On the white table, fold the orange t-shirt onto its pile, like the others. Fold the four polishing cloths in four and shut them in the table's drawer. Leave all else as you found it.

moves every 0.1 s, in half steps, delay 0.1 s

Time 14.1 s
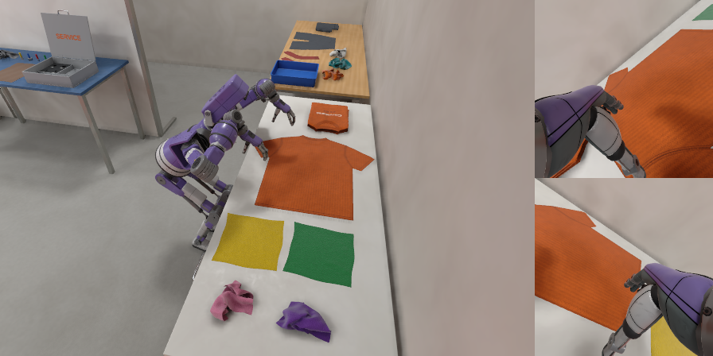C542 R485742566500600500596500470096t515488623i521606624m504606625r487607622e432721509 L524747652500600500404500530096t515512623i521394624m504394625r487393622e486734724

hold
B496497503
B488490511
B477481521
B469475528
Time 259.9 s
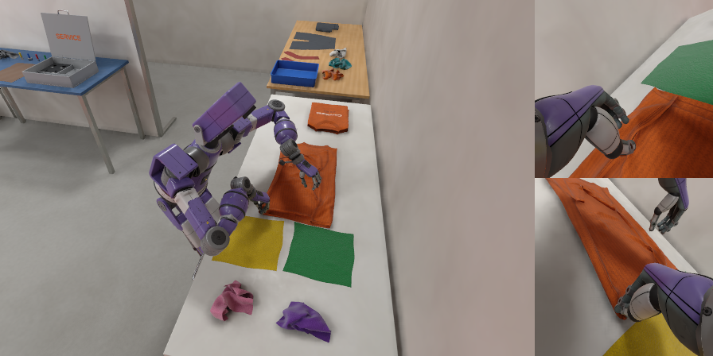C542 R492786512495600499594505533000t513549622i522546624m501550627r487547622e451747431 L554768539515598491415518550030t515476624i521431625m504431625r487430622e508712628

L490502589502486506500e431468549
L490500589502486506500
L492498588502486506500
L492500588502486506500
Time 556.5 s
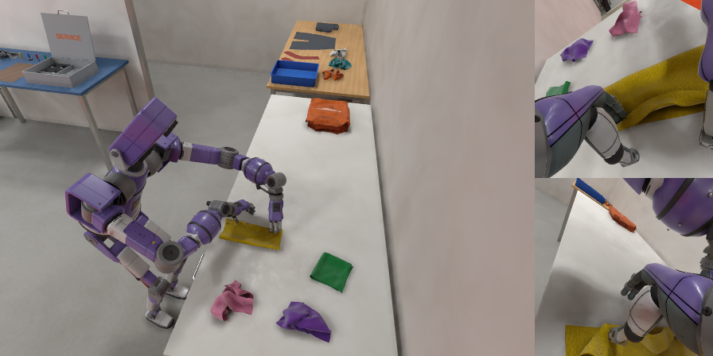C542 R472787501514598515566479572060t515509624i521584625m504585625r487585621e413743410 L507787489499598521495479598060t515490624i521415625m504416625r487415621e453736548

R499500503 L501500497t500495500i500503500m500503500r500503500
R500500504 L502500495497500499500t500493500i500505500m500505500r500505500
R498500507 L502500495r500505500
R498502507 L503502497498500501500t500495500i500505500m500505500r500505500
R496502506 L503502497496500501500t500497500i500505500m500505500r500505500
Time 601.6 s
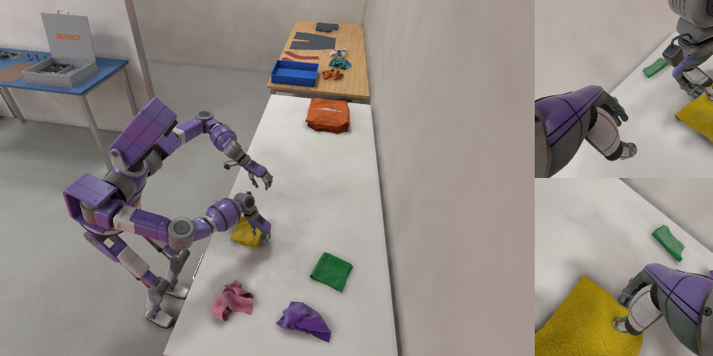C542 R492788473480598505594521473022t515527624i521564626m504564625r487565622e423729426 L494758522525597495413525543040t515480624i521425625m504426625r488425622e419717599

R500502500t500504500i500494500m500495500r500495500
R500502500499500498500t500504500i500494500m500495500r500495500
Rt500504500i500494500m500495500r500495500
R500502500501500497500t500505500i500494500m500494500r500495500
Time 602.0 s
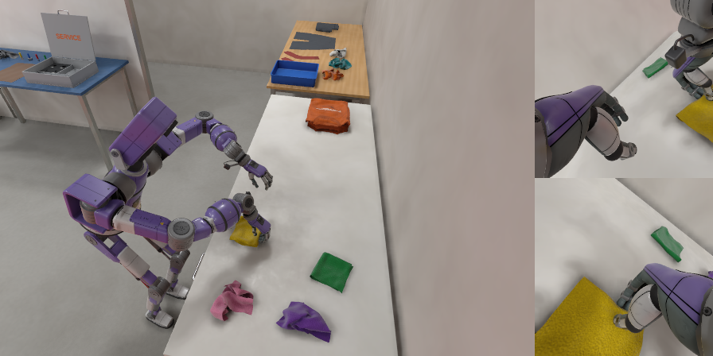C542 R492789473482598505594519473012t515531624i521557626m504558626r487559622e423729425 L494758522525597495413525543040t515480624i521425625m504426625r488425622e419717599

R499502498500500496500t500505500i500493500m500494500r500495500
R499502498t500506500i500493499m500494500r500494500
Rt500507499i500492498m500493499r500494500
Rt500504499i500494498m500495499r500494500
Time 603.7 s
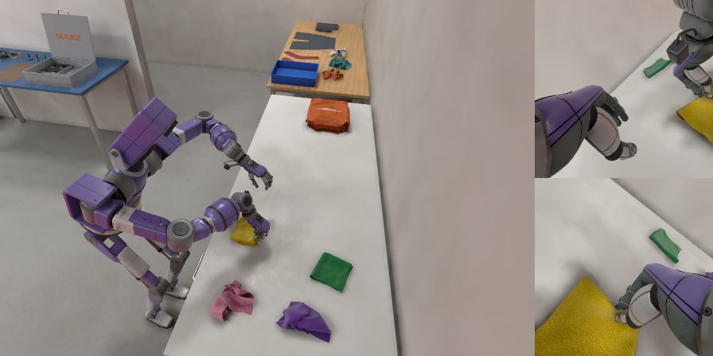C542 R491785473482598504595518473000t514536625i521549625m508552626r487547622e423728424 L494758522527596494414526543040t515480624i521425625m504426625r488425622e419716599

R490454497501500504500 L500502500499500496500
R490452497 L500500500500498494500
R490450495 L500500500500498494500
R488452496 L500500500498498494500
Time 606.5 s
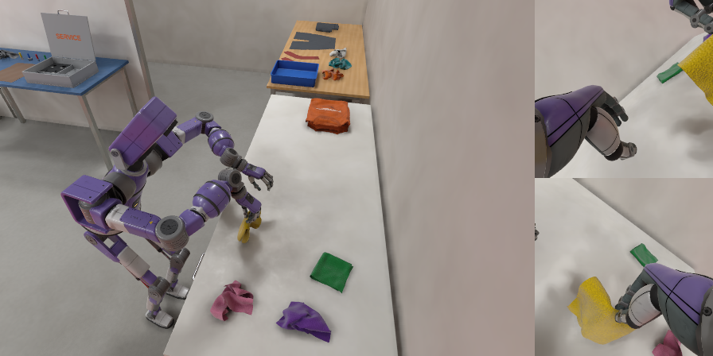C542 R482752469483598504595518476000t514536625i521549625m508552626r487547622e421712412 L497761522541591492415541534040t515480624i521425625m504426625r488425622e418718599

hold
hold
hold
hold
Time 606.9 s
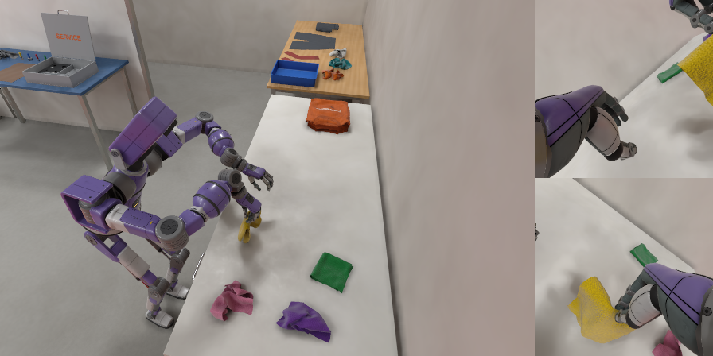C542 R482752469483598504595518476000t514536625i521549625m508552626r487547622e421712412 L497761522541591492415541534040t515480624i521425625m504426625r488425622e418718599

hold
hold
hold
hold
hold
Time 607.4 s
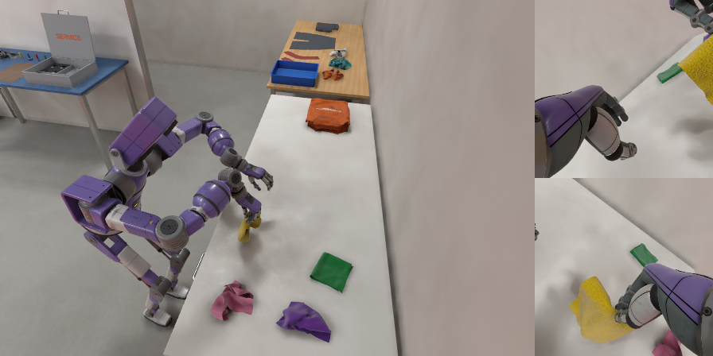C542 R482752469483598504595518476000t514536625i521549625m508552626r487547622e421712412 L497761522541591492415541534040t515480624i521425625m504426625r488425622e418718599

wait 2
B496498501
B488494504
B476488509
B465483513
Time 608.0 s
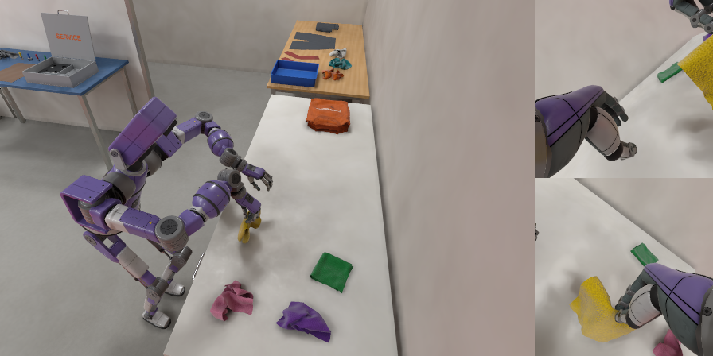C542 R479752469482598504596518477000t514536625i521549625m508552626r487547622e417712413 L494761523541591492415541533040t515480624i521425625m504426625r488425622e412718599

B455478516
R496496500499500498500 B448475519
B445472521
B442471522
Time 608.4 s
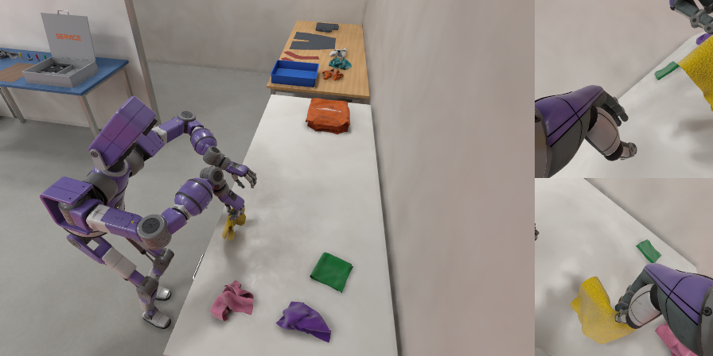C542 R458752474483598503597517482000t514536625i521549625m508552626r487547622e398712414 L470761527542591494414541529040t515480624i521425625m504426625r488425622e382718600

R499500498 B442471521
B445473520
B449475519
B457479516
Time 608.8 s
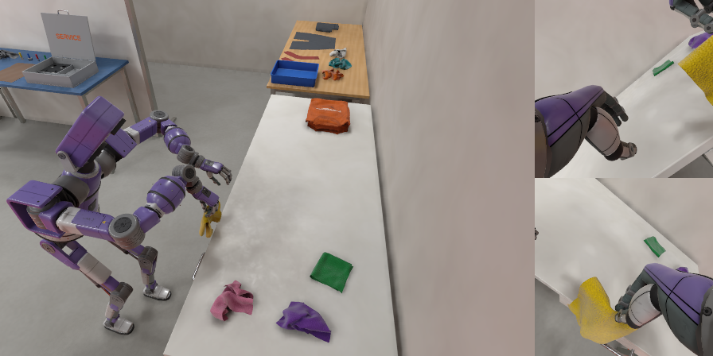C542 R432752477483599502598517488000t514536625i521549625m508552626r487547622e376712414 L440760532542591497412542523040t515480624i521425625m504426625r488425622e349718599

B466483512
B477488509
B487493505
hold
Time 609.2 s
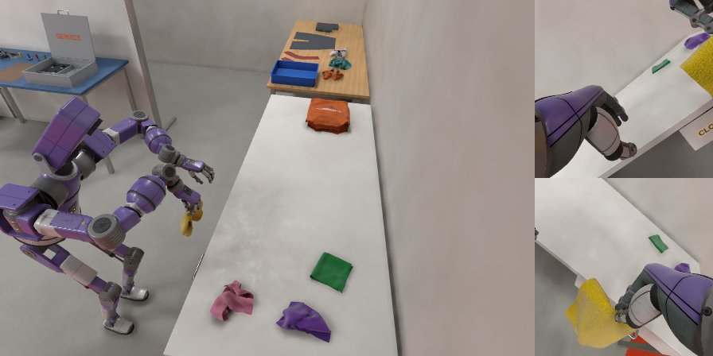C542 R417752478483599501598517491000t514536625i521549625m508552626r487547622e366712413 L424760533542591498411542520040t515480624i521425625m504426625r488425622e334718597

hold
hold
hold
hold
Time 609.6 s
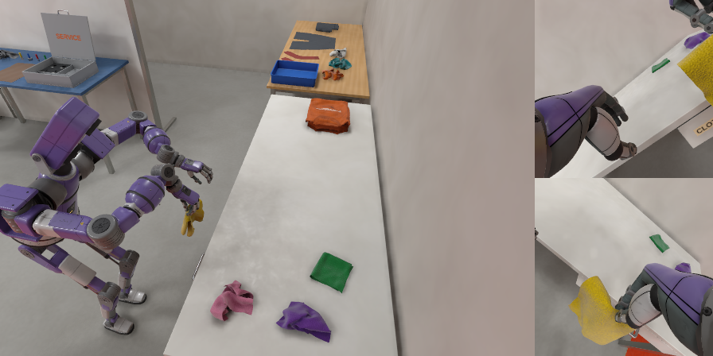C542 R417752478483599501598517491000t514536625i521549625m508552626r487547622e366712413 L424761533542591498411541520040t515480624i521425625m504426625r488425622e334718597

hold
hold
hold
hold
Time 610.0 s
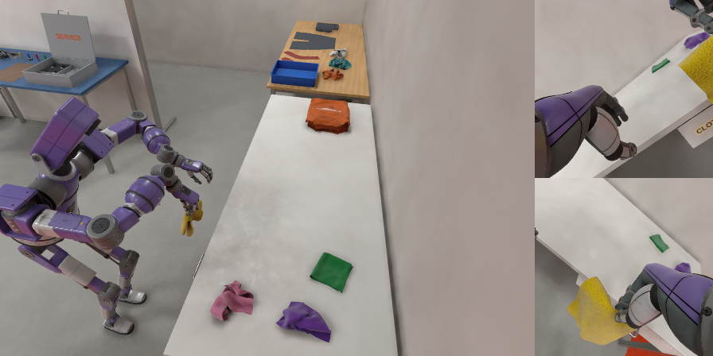C542 R417752478483599501598517491000t514536625i521549625m508552626r487547622e366712413 L424761533542591498411541520040t515480624i521425625m504426625r488425622e334718597

hold
hold
hold
hold
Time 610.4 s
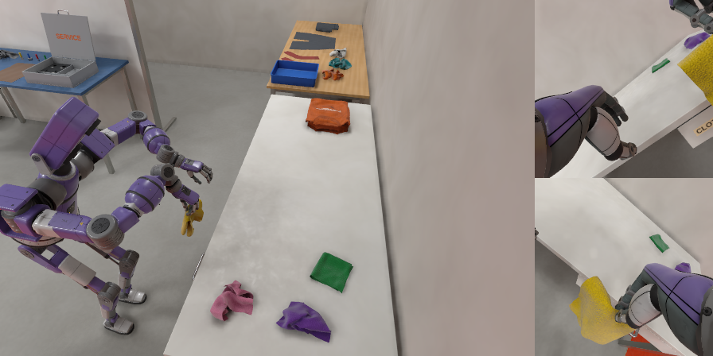C542 R417752478483599501598517491000t514536625i521549625m508552626r487547622e366712413 L424761533542591498411542520040t515480624i521425625m504426625r488425622e334718597

hold
hold
hold
hold
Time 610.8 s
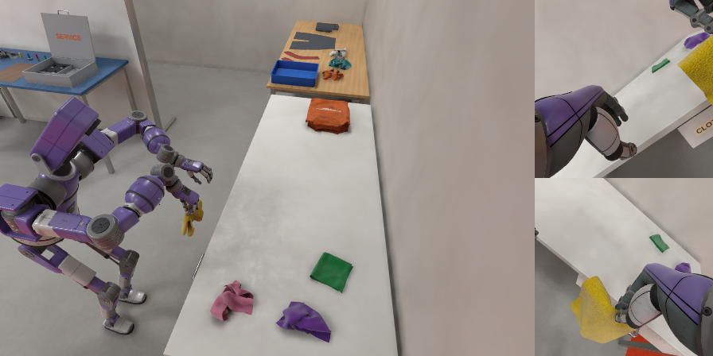C542 R417752478483599501598517491000t514536625i521549625m508552626r487547622e366712413 L424761533542591498411541520040t515480624i521425625m504426625r488425622e334718597

hold
hold
hold
hold
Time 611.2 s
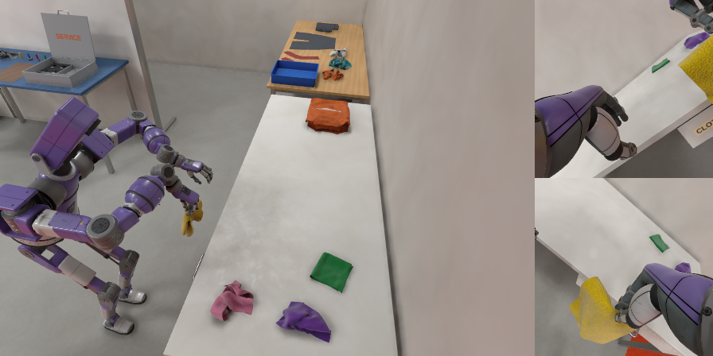C542 R417752478483599501598517491000t514536625i521549625m508552626r487547622e366712413 L424761533542591498411541520040t515480624i521425625m504426625r488425622e334718597

hold
hold
hold
hold
hold
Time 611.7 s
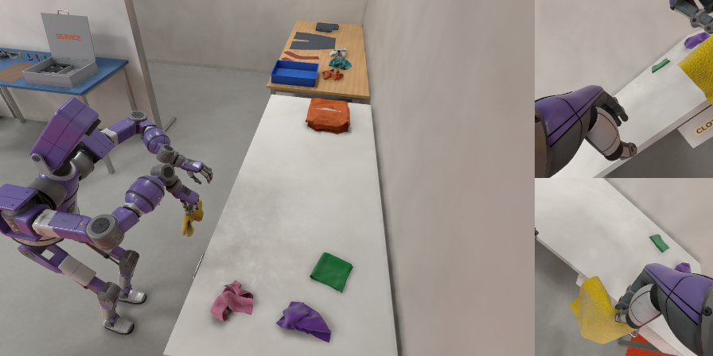C542 R417752478483599501598517491000t514536625i521549625m508552626r487547622e366712413 L424761533542591498411541520040t515480624i521425625m504426625r488425622e334718597

hold
R498500488 L497504492499500498500t500498500i500499500r500502500
R493500475500502500500 L495508481499502496500t500493499i500502500m500501500
R489498457501506502500 L492514467499502496500t500498500i500501500m500502500
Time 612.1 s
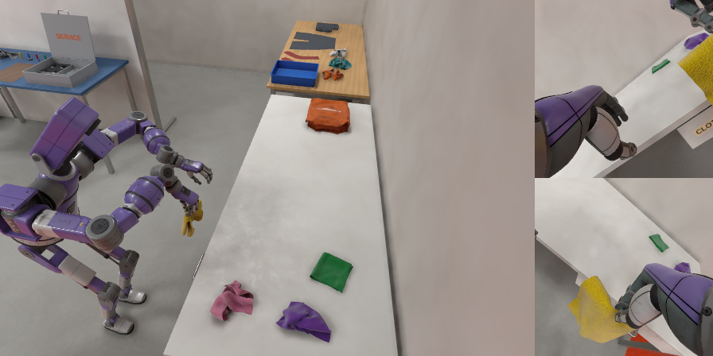C542 R416752476483599501598517491000t514536625i521549625m508552626r487547622e365712411 L423761531543590498412543520038t515479624i521425625m504426625r488427622e335719597

R484498444501506502500 L490518457498502494500t500497500m500501500
R481498432501506502500 L488522449497504492500t501492499i500504500m500503500
R479496425501508502500 L485526442497504491500t500502500i500501500m500501500
R478496423501508502500 L484530438497504491500
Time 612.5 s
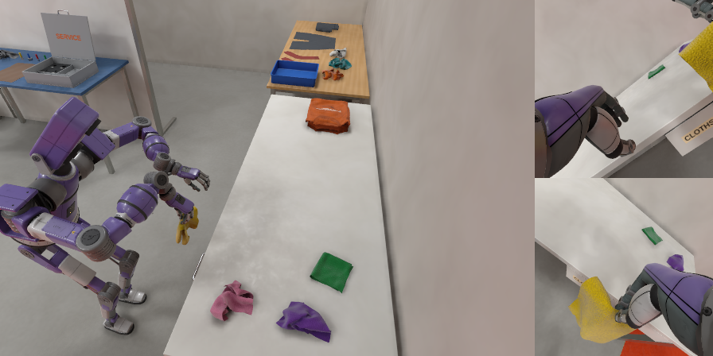C542 R413751462482598503597518486000t514536625i521549625m508552626r487547622e361712398 L421766521548588495415548522029t516473624i521429625m504429625r488427622e339727594

R476498424499508503500 L485530435497504491500m500499500
R477498425500508504500 L485530435497506491500
R478498427501508504500 L485530437497504491500
R477498425501508502500 L483532436497504491500e518558461
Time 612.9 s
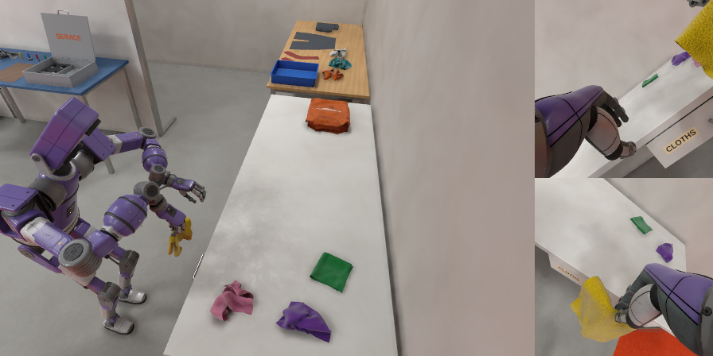C542 R407751446481598504596520480000t514536625i521549625m508552626r487547622e354713385 L418772507554584491419554523036t515479624i521428625m504428625r488427622e343741587

R476498430501506502500 L485530435497504491500
R477496432500504504500 L485530435497500492500
R478498434 L485532435497498492500
R476498434 L483532432495498491500
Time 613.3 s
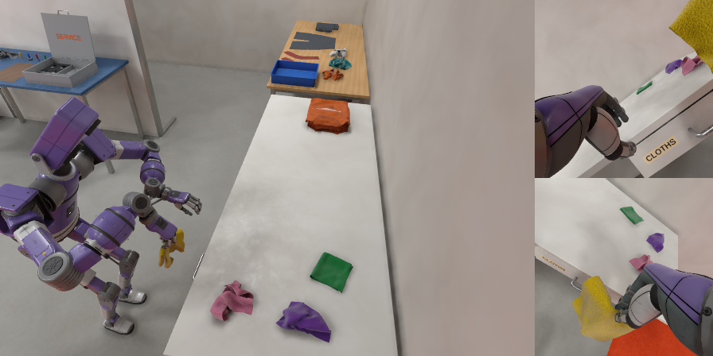C542 R402750431479598505595522477000t514536625i521549625m508552626r487547622e345713374 L414778493559580489423560522036t515479624i521427625m504428625r488427622e345754577

R475498432501500504500 L483534432495496491500e502562437
R476496434 L483534432495496491500e502556435
R474498435501500504500 L483536430497496491500e499554432
R473498439 L483536430497496492500
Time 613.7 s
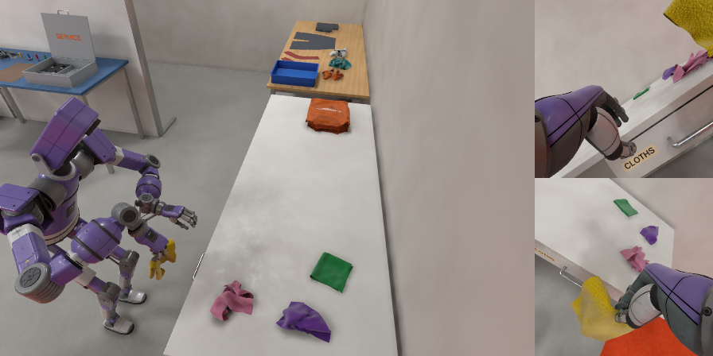C542 R397750417477597506594524477000t514536625i521549625m508552626r487547622e334713365 L411786478564576488426565518036t515479624i521427625m504428625r488427622e345767563

R475498439500500504500 L483534430495498493500
R477498444 L485532435495498493500
R479498454 L486530445495498493500
R484498468 L491522459498498494500e495518457
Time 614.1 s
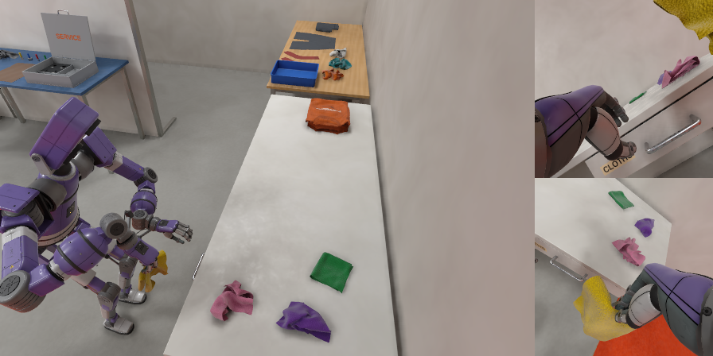C542 R392749405475597506594525477000t514536625i521549625m508552626r487547622e324713359 L408792464568572487430570514036t515479624i521427625m504428625r488427622e343776549

R490498478501500502500 L494514472499498496500e500510472
R496500489 L497506486
L499504496
hold
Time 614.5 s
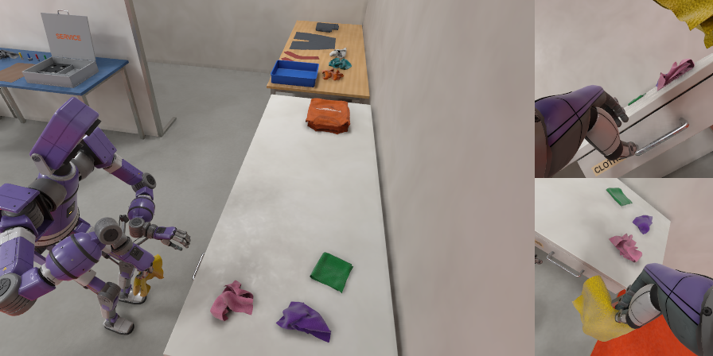C542 R390749402475597506594526477000t514536625i521549625m508552626r487547622e322713358 L407794460570571487431571513036t515479624i521427625m504428625r488427622e343777545

hold
hold
hold
hold
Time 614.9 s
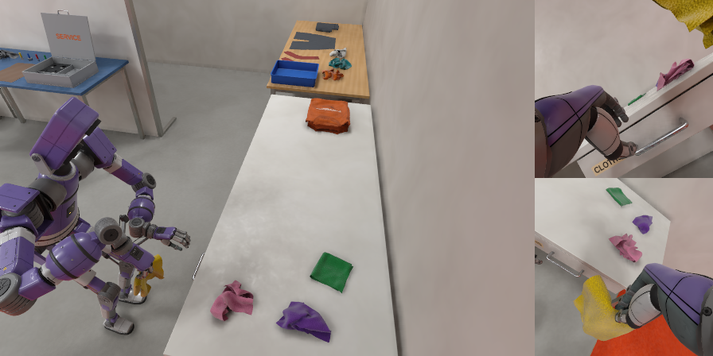C542 R390749402475597506594526477000t514536625i521549625m508552626r487547622e322713358 L407794460570571487431571513036t515479624i521427625m504428625r488427622e343777545

hold
hold
hold
hold
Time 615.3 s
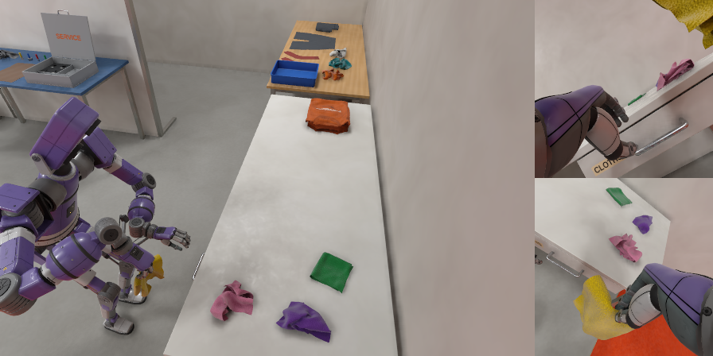C542 R390749402475597506594526477000t514536625i521549625m508552626r487547622e322713358 L407794460570571487431571513036t515479624i521427625m504428625r488427622e343777545

hold
hold
hold
hold
hold
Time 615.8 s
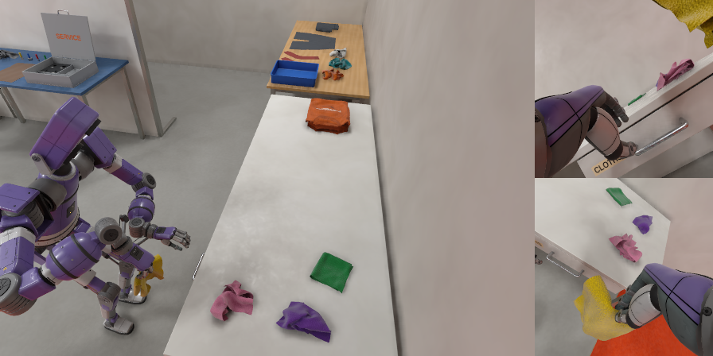C542 R390749402475597506594526477000t514536625i521549625m508552626r487547622e322713358 L407794460570571487431571513036t515479624i521427625m504428625r488427622e343777545

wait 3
L502504493t500497500i500503500m500503500r500503500
L503508486t500495500i500501500m500501500
L507514478t501484497i499507499m500504499
L511518472t500500501i500499500m500501500
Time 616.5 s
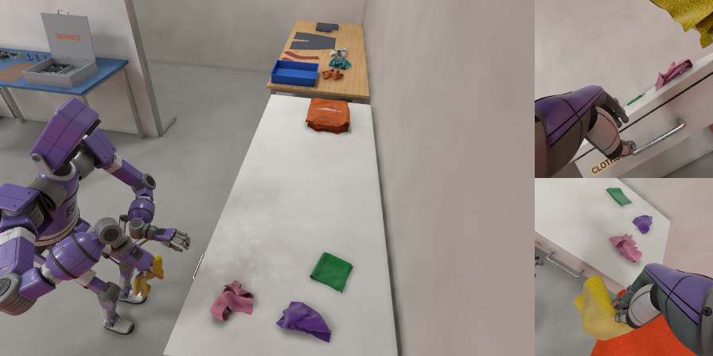C542 R390749402475597506594526477000t514536625i521549625m508552626r487547622e322713358 L408796458570571487431571513028t515473624i521430625m504430625r488430622e343778542

L514522469t501491498i500506499m500504499
L519526470t500507502i500499501m500500501
L519528472
L521528475t499507501
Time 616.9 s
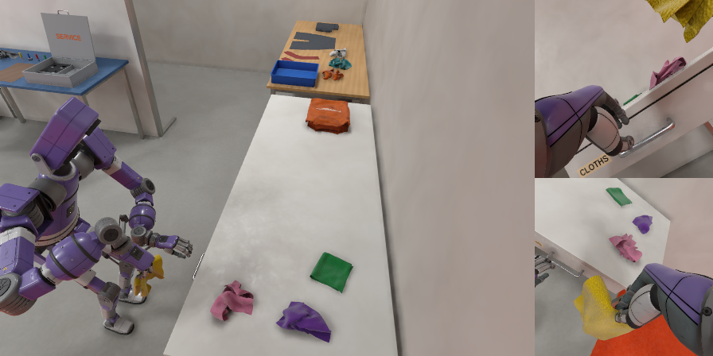C542 R390749402475597506594526477000t514536625i521549625m508552626r487547622e322713358 L412801451570571487431571513026t515473624i521432625m504431625r488430622e344779535

L524530483
L526530488
L525526493e514494486
L524522495
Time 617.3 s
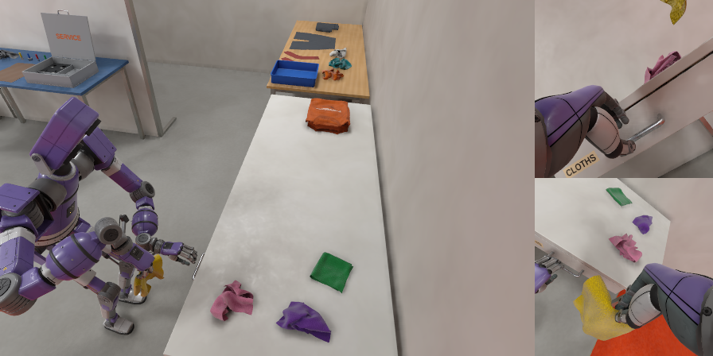C542 R390749402475597506594526477000t514536625i521549625m508552626r487547622e322713358 L417808448570571487431571513030t515476624i521431625m504431626r488430622e345778530

L518518496
L512512498
L506506500
hold
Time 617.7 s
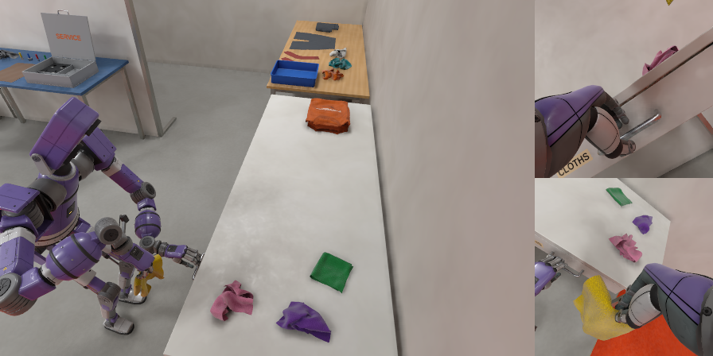C542 R390749402475597506594526477000t514536625i521549625m508552626r487547622e322713358 L420810448570571487431571513030t515476624i521431625m504431626r488430622e347778528

hold
hold
L502502499
L504506500
L508508499500502500500
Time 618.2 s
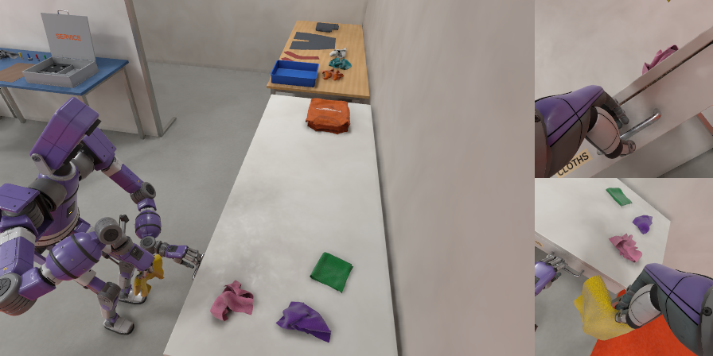C542 R390749402475597506594526477000t514536625i521549625m508552626r487547622e322713358 L420811448570571487431571513030t515476624i521431625m504431626r488430622e347778528

L508508499
L508508499
L508508497
L508508497
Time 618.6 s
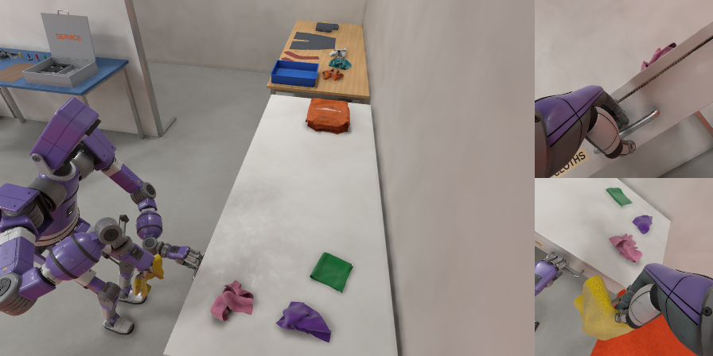C542 R390749402475597506594526477000t514536625i521549625m508552626r487547622e322713358 L422813447569571486431571514030t515476624i521431625m504431626r488430622e347778527

L508508499
L508508499
L508508499
L506506498
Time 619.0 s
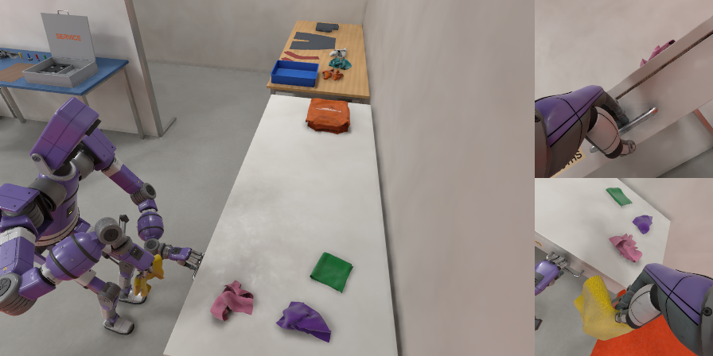C542 R390749402475597506594526477000t514536625i521549625m508552626r487547622e322713358 L424815447569571486431571514030t515476624i521431625m504431626r488430622e348778525

hold
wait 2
L501498502t500494500i500505500m500506500r500505500
hold
L502498499i500505500m500506500r500505500
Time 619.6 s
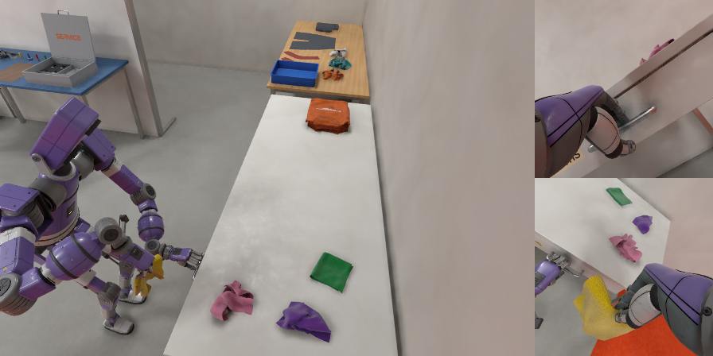C542 R390749402475597506594526477000t514536625i521549625m508552626r487547622e322713358 L424815447569571486431571514025t515474624i521433626m504434626r488432622e348777525

Lt500496500i500506500m500506500r500505500
L502498499t500496500i500505500m500506500r500505500
L502498499501498502500t500496500i500506500m500506500r500505500
Lt500496500i500506500m500506500r500505500
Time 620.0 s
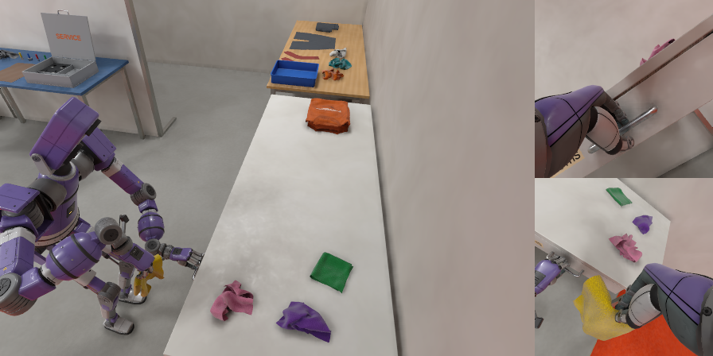C542 R390749402475597506594526477000t514536625i521549625m508552626r487547622e322713358 L424814447569571486431571514012t515468624i521440626m504441626r488439622e348777525

L500500500500500500500t500496500i500506500m500506500r500505500
Lt500496500i500506500m500506500r500505500
Lt500495500i500506499m500504499r500505500
Lt500495500i500502499r500505500
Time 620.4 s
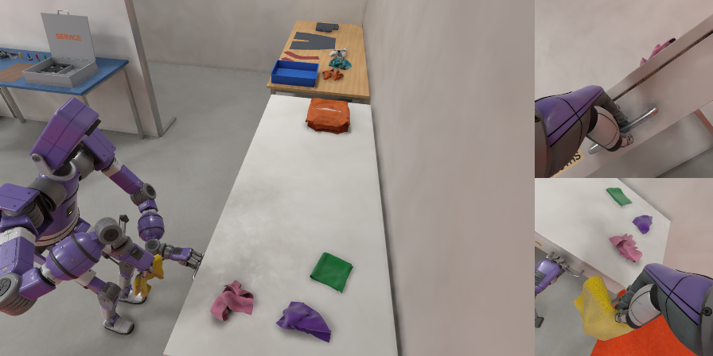C542 R390749402475597506594526477000t514536625i521549625m508552626r487547622e322713358 L425814447569571487430570513002t515464624i521446626m504448626r488444622e348777525

Lt500494498i500506498m500503498r500502499
Lt502481492i499513495m500506497r500504498
Lt504470484i498520491m501510495r501506497
Lt504467482i498522489m501510495
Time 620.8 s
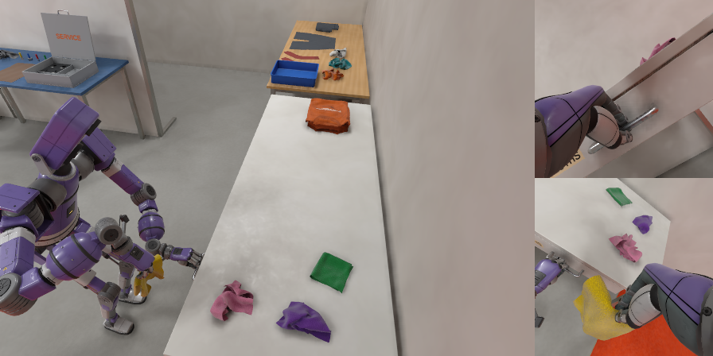C542 R390749402475597506594526477000t514536625i521549625m508552626r487547622e322713358 L425815447569571487430570514000t515460624i521448626m504450625r487446622e348777525

Lt504469484i498522489
Lt504470484i497521490
L491494499m500508496
L487494500
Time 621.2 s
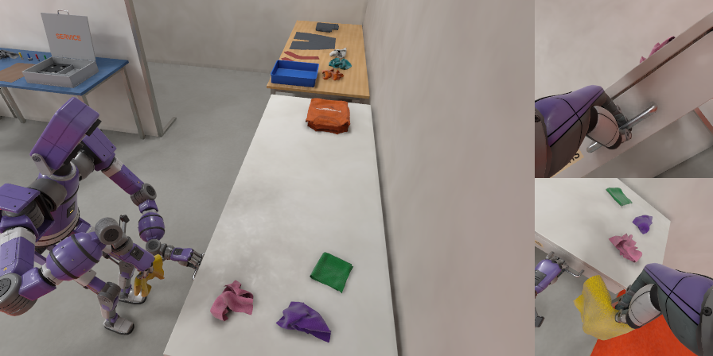C542 R390749402474596506594526477000t514536625i521549625m508552626r487547622e322713358 L425815447569571487430570514000t516458623i521448626m504452624r488447621e348777525

L479494501
L469492503
L462492506
L457492505
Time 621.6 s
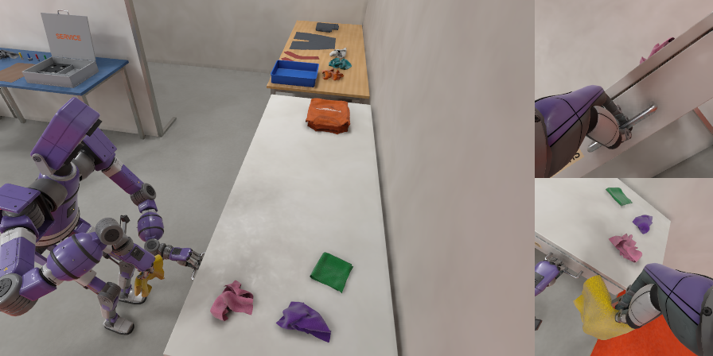C542 R391750402474596506594526477000t514536625i521549625m508552626r487547622e322713358 L422815448569571487430570514000t516457623i522447626m502452625r488447622e346778526

L455492506
L455492506
L455492506
L457492505
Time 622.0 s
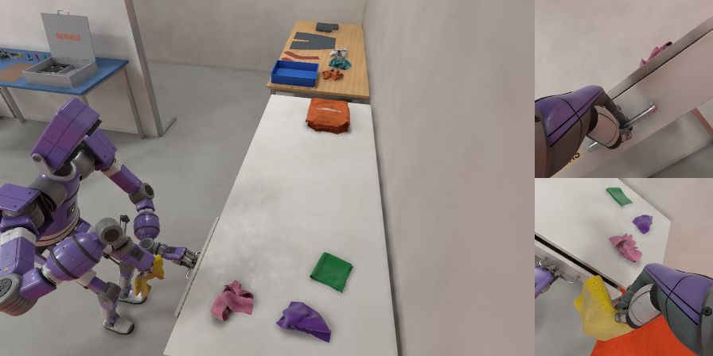C542 R391750402474596506594526477000t514536625i521549625m508552626r487547622e322713358 L415815449569571487430570514000t516457623i522447626m502452625r488447622e343780529

L457492505500500500500
L455492506501500502500
L455492506501500502500
L455492506501500502500
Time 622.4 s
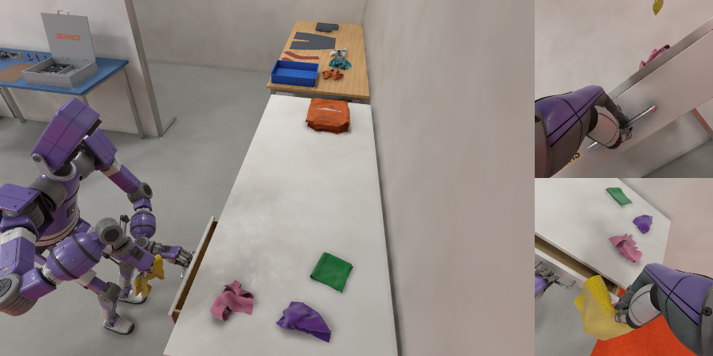C542 R391750402474596506594526477000t514536625i521549625m508552626r487547622e322713358 L409815450568572487429569514000t516457623i522447626m502452625r488447622e340781532

L455492506501500502500
L455492506499500503500
L455492506499500503500
L455492506501500502500
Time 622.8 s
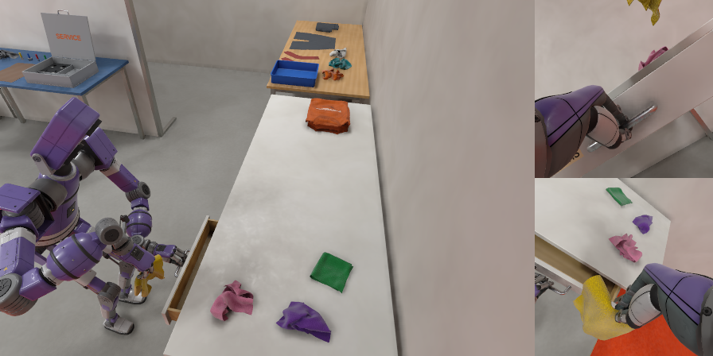C542 R391750402474596506594526477000t514536625i521549625m508552626r487547622e322713358 L403815451566574487428567514000t516457623i522447626m502452625r488447622e336782534

L455492506501500502500
L455492506501500504500
L455492506
L455492504501500502500
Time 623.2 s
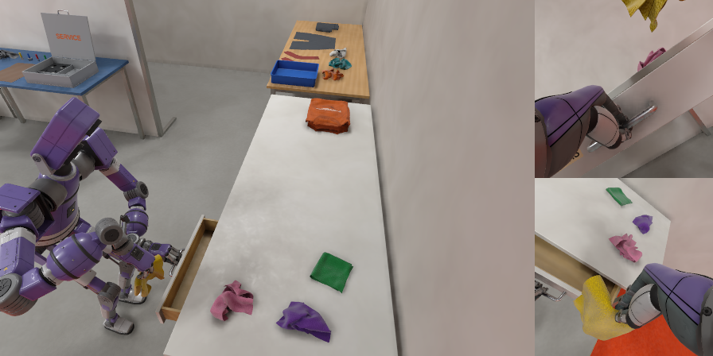C542 R391750402474596506594526477000t514536625i521549625m508552626r487547622e322713358 L397815453565575487426566515000t516457623i522447626m502452625r488447622e333783536

L455492504501500502500
L455492506500500504500
L455492506
L455492504501500502500
